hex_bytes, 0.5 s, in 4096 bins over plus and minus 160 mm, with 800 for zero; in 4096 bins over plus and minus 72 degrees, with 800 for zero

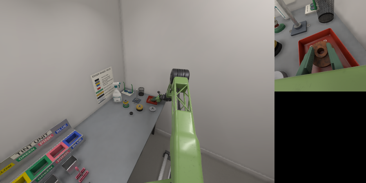R 201 821 1054, -74 50 46, 52 0 85, 38. Head -7 33. Camera 851, 0 55 83, 100 0 0

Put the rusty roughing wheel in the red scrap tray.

8268027788008008007E5800800
